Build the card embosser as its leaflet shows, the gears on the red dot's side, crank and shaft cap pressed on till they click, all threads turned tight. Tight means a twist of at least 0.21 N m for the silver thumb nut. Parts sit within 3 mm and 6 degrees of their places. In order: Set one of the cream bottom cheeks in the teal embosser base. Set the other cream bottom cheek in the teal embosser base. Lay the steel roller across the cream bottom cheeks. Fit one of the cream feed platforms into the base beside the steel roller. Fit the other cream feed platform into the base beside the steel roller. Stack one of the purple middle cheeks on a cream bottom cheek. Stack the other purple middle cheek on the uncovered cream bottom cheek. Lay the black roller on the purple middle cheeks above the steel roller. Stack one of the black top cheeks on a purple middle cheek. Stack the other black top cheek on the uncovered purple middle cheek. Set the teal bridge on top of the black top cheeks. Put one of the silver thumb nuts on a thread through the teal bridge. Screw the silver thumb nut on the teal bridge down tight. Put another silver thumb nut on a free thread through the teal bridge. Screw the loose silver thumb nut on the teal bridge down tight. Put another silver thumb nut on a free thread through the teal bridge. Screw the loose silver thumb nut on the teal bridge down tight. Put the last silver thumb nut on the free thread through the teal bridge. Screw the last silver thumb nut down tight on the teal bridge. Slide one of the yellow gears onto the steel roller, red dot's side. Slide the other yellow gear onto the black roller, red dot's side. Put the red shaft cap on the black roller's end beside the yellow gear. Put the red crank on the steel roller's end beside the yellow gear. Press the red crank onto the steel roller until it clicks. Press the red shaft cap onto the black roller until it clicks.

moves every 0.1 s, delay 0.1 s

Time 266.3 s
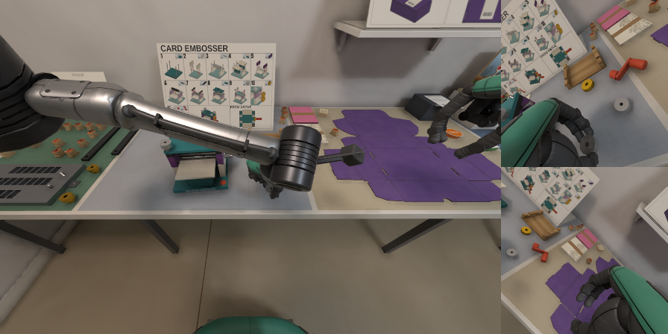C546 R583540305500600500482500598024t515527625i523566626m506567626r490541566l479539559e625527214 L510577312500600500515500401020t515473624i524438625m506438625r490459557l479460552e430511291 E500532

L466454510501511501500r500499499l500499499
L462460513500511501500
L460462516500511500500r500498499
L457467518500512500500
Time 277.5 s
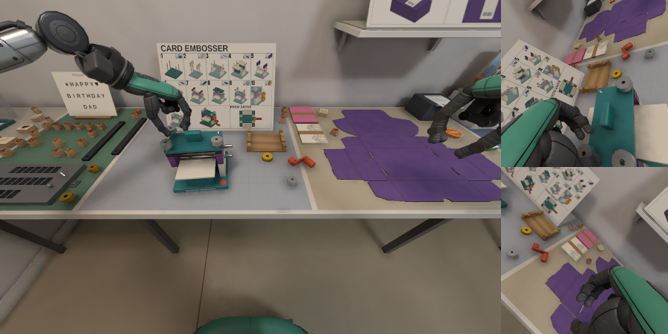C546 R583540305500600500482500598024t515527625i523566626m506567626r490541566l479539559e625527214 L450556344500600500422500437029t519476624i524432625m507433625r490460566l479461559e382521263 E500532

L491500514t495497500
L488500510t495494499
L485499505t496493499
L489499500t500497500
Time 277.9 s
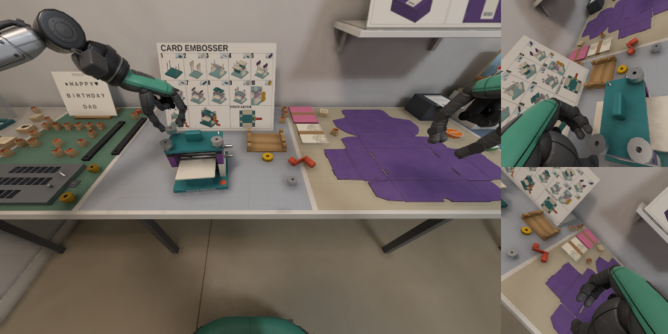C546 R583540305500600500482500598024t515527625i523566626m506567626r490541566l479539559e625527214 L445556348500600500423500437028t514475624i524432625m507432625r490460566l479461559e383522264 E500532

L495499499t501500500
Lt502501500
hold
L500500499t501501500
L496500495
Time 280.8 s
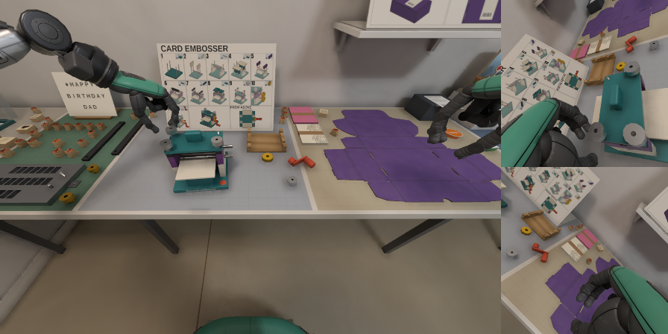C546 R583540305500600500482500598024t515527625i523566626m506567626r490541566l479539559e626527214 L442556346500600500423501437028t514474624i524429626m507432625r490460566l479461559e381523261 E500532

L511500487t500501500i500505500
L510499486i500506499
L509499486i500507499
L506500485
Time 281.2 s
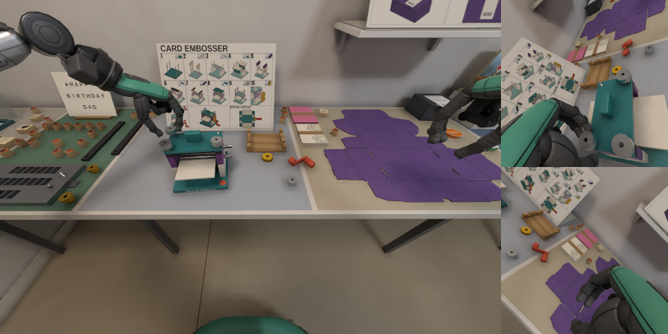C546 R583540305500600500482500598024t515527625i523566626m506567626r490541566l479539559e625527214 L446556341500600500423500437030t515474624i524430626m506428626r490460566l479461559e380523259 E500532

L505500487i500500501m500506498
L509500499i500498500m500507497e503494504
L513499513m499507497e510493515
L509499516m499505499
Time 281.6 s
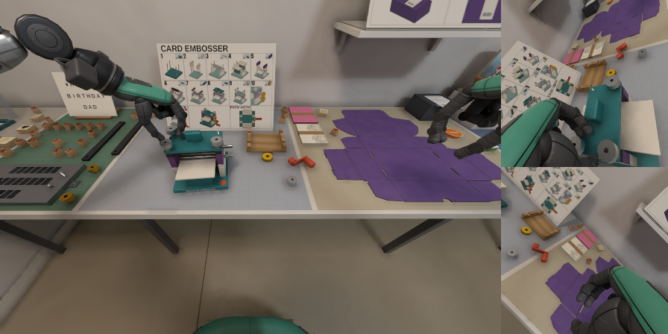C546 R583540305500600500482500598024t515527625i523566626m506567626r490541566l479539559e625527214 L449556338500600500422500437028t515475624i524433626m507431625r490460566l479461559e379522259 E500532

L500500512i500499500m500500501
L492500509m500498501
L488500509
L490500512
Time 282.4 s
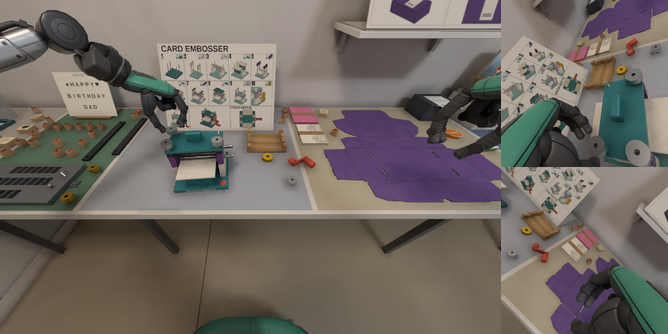C546 R583540305500600500482500598024t515527625i523566626m506567626r490541566l479539559e625527214 L446556348500600500422500437030t514476624i524432625m506432625r490460566l479461559e383522264 E500532

L489499490t501500500
L499500490
L507500491t502501500
L511501489
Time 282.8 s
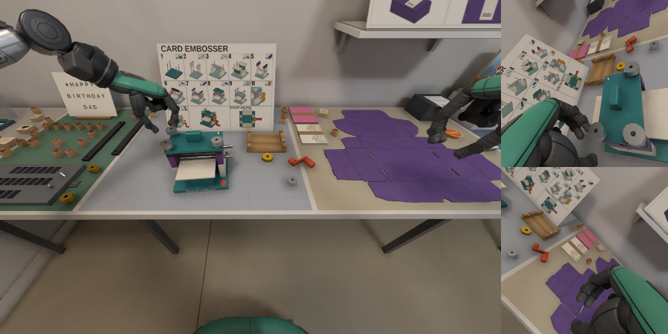C546 R583540305500600500482500598024t515527625i523566626m506567626r490541566l479539559e626527214 L442556345500600500423501437029t514474624i523428626m506432625r490460566l479461559e380523261 E500532

L511500487i500505499
L510499486i500507499
L509499486i500507499
L506500486
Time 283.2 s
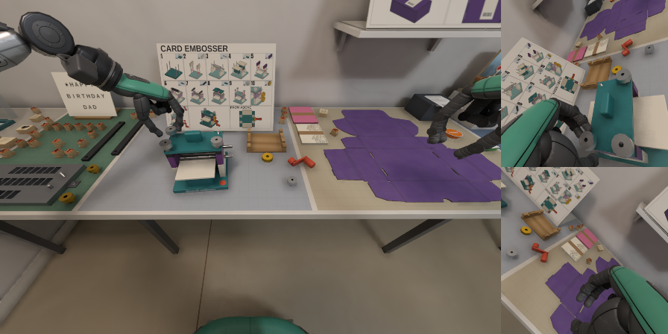C546 R583540305500600500482500598024t515527625i523566626m506567626r490541566l479539559e625527214 L446556341500600500423500437030t515474624i524430625m506428626r490460566l479461559e380523259 E500532

L505500487i500500501m501506499
L509500499i500498500m501507498
L513500512i500498500m501508498e509494514
L509500516m500505499
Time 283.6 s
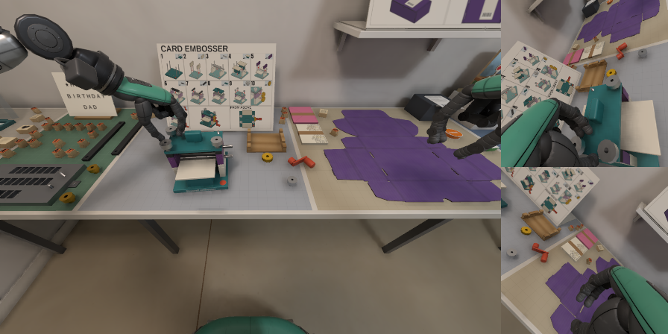C546 R583540305500600500482500598024t515527625i523566626m506567626r490541566l479539559e625527214 L449556338500600500422500437028t515474624i524433625m507430626r490460566l479461559e379523259 E500532

L500500513m500500501
L492499509m499498501
L488499509
L489500511t495499500m500498500
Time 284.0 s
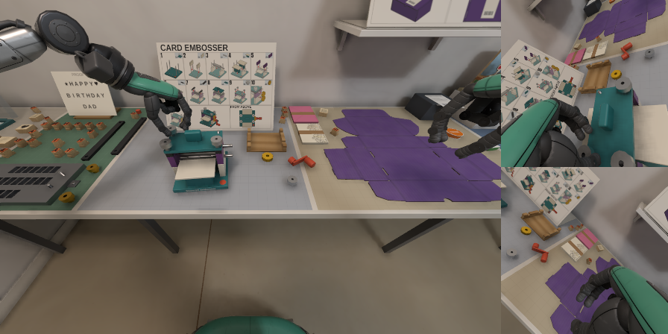C546 R583540305500600500482500598024t515527625i523566626m506567626r490541566l479539559e625527214 L450556343500600499422500437028t519476624i524432625m507433625r490460566l479461559e382521263 E500532

L492500514t494497500m500499500
L490500510t494495499
L486500505
L488500500t500498499
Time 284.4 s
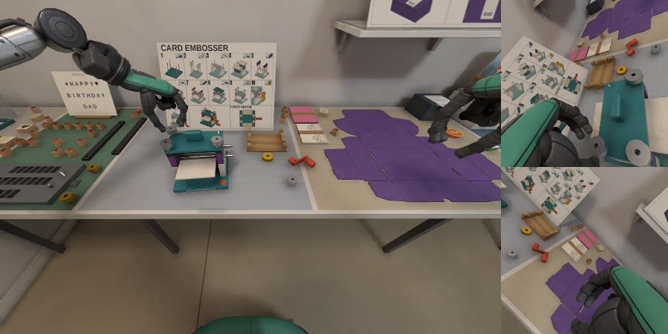C546 R583540305500600500482500598024t515527625i523566626m506567626r490541566l479539559e626527214 L446556347500600500422500437029t514476625i524432625m506432625r490460566l479461559e383521264 E500532

L494499499t502500500
hold
hold
L497500496t501501500
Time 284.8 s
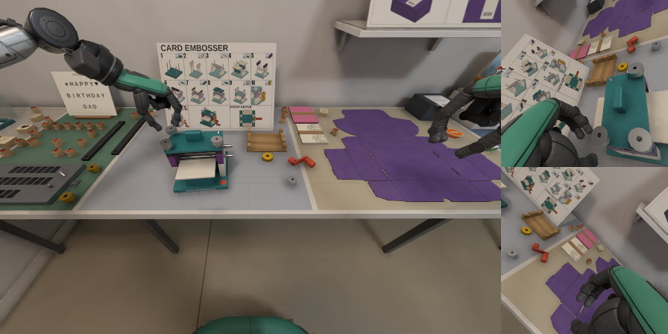C546 R583540305500600500482500598024t515527625i523566626m506567626r490541566l479539559e626527214 L443556348500600500422500437027t514474624i524432625m506432625r490460566l479461559e382522263 E500532

L494500491
L499500489
L507500491
L512500489
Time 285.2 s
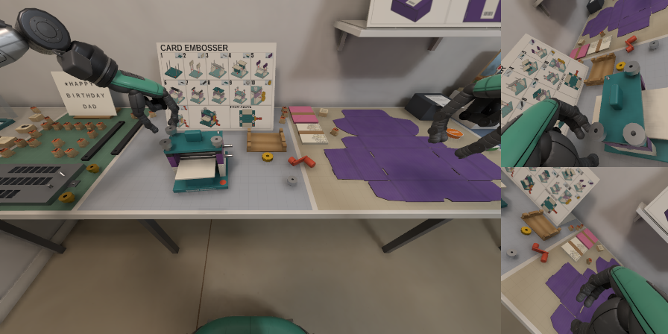C546 R583540305500600500482500598024t515527625i523566626m506567626r490541566l479539559e625527214 L442556346500600500423500437029t515475624i524429626m506432625r490460566l479461559e380522260 E500532

L511500486i500506500
L509499486
L508500487i500507499
L506500486
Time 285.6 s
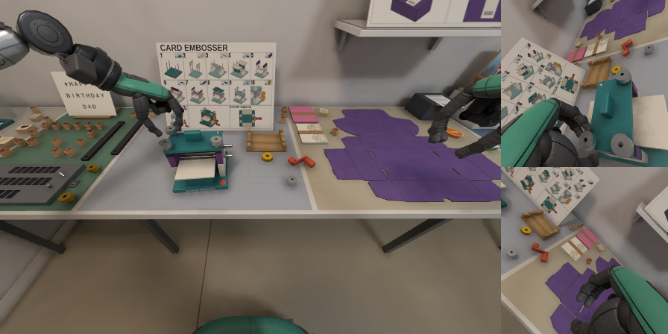C546 R583540305500600500482500598024t515527625i523566626m506567626r490541566l479539559e625527214 L446556341500600500423500437031t515475624i524430626m506428626r490460566l479461559e379522259 E500532

L505500487i500501499m500506498
L509500498i500498500m500508498
L514500512m500509498e510493515
L509500516m500506498e510494515
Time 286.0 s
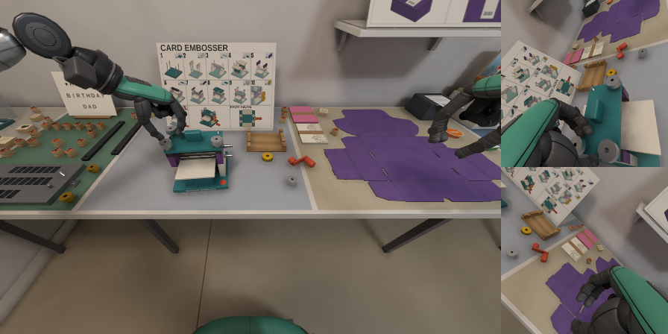C546 R583540305500600500482500598024t515527625i523566626m506567626r490541566l479539559e625527214 L449556338500600500422500437028t515475624i524434625m506430626r490460566l479461559e379523259 E500532

L499500513m500499500
L491501508i500499500
L489499509m500497501
L490500512t495499500
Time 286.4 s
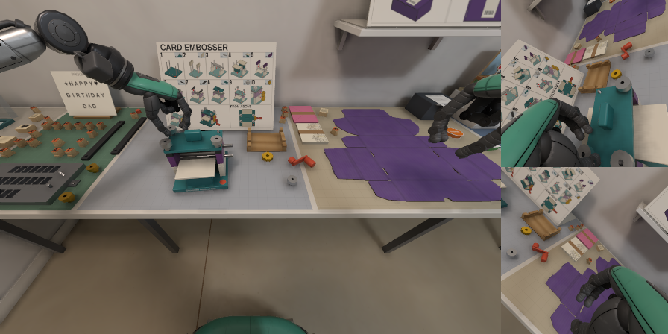C546 R583540304500600500482500598024t515527625i523566626m506567626r490541566l479539559e625527214 L450556343500600499422500437028t519476624i524432625m506433625r490460566l479461559e382521262 E500532

L492500514t495497500
L489500510t494495500
L485500503t496493499
L485500495t500498499
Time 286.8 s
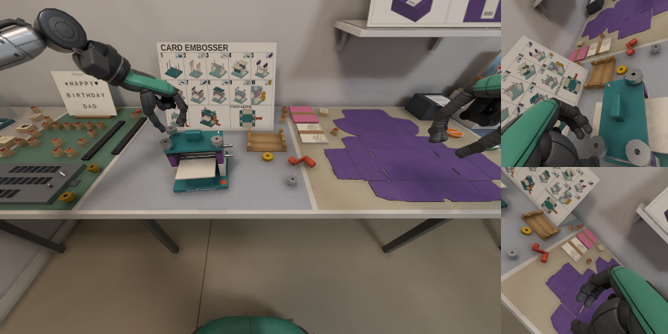C546 R583540304500600500482500598024t515527625i523566626m506567626r490541566l479539559e625527214 L446556347500600500422500437029t514476625i524432625m506432625r490460566l479461559e383521264 E500532

L489499491t502500500
L499499490
L507500491
L511500489t501501500i500505500
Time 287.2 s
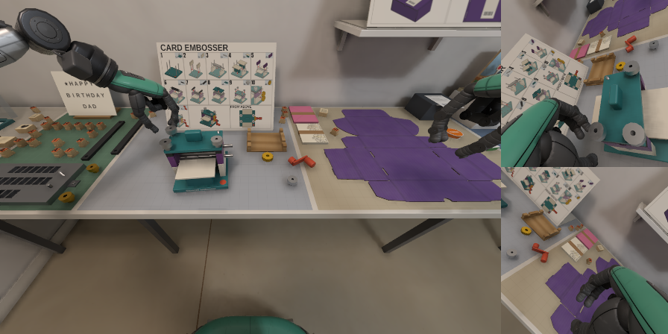C546 R583540304500600500482500598024t515527625i523566626m506567626r490541566l479539559e626527214 L442556345500600500423500437029t514474624i523428626m506432625r490460566l479461559e380522260 E500532

L511500487
L510499486i500507499
L509500487i500508499
L506500486
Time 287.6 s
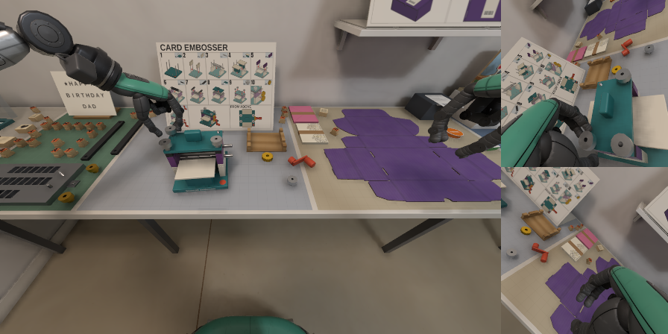C546 R583540304500600500482500598024t515527625i523566626m506567626r490541566l479539559e625527214 L446556341500600500423500437031t515475624i524430626m506428626r490460566l479461559e379522259 E500532

L505500487i501500500m501506499
L509500498i500497500m500508498
L513500512m500508498e510494515
L509500516m500505498
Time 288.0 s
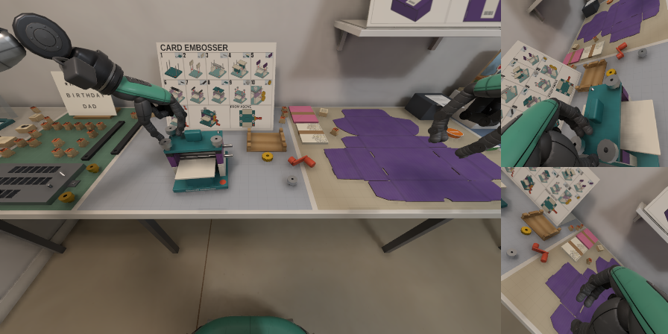C546 R583540304500600500482500598024t515527625i523566626m506567626r490541566l479539559e625527214 L449556338500600500422500437028t515475624i524434625m507430626r490460566l479461559e379522259 E500532

L500499513m500499500
L492501509
L489500509m500497501
L490500511t495499500
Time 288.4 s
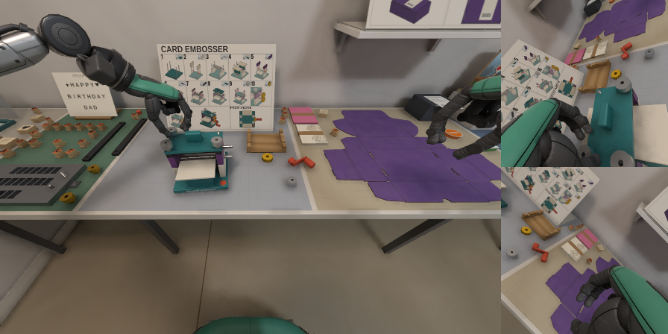C546 R583541305500600500482500598024t515527625i523566626m506567626r490541566l479539559e625527214 L451557343500600499422500437028t518476624i524432625m506434624r490460566l479461559e382522263 E500532

L491500513t494497500
L488500510
L485499504t496493499
L485499496t500498499
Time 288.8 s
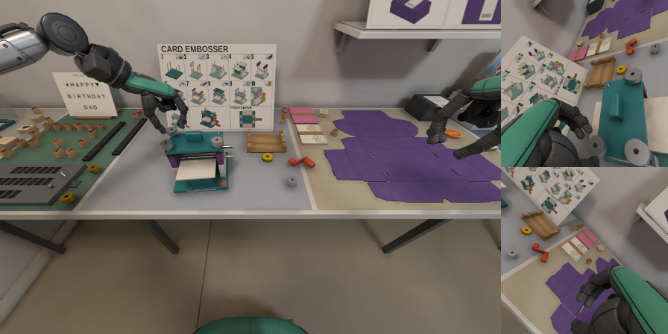C546 R583541305500600500482500598024t515527625i523566626m506567626r490541566l479539559e625527214 L446557347500600500422500437029t514476625i524432625m507432625r490460566l479461559e383522264 E500532

L489499491t502500500
L499500490
L507500491
L512500489i500504499
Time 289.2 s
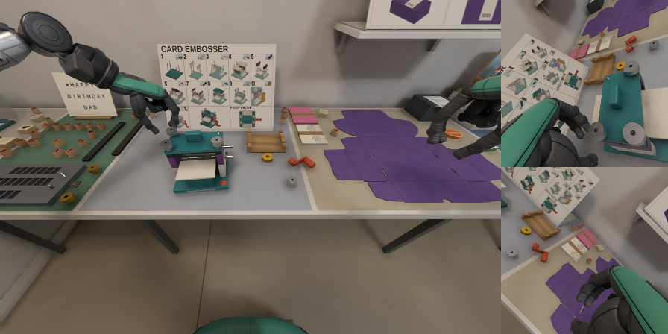C546 R583541305500600500482500598024t515527625i523566626m506567626r490541566l479539559e626527214 L442557346500600500423500437029t514474624i523428626m507432625r490460566l479461559e380523261 E500532

L511500487i501506499
L510499486i501507499
L509499486i500508499
L507500484i499506499m501504499
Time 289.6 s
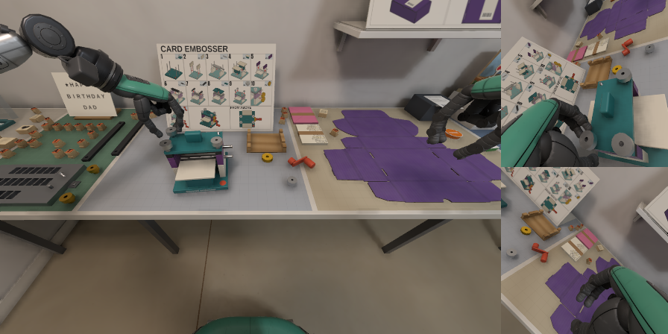C546 R583541305500600500482500598024t515527625i523566626m506567626r490541566l479539559e625527214 L445557342500600500423500437031t515474625i524428626m506430626r490460566l479461559e379523259 E500532

L505500487i499500500m500507499
L509500499i500498501m500508498
L513499513i500497501m499507498e509494514
L509500516
